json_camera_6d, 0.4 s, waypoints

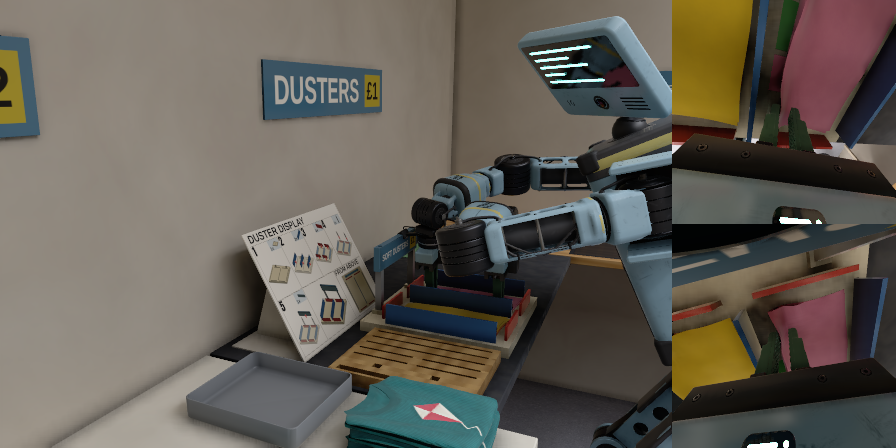R 253 165 1530, 8 93 36, 46 -36 81, 14. L 407 182 1448, 8 93 37, 46 -36 81, 14. Base. Camera 551, -1 -98 -21
{"right": {"position": [0.253, 0.165, 1.530], "rotation": [-0.883, -0.100, 0.458, 0.462, -0.360, 0.811], "gripper": 0.014}, "left": {"position": [0.407, 0.182, 1.448], "rotation": [-0.886, -0.099, 0.454, 0.457, -0.362, 0.813], "gripper": 0.014}, "base": [0.000, 0.000, 0.000]}

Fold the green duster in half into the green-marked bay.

{"right": {"position": [0.257, 0.121, 1.526], "rotation": [-0.883, -0.100, 0.459, 0.462, -0.360, 0.810], "gripper": 0.050}, "left": {"position": [0.410, 0.138, 1.445], "rotation": [-0.886, -0.094, 0.455, 0.456, -0.356, 0.815], "gripper": 0.050}, "base": [0.000, 0.000, 0.000]}
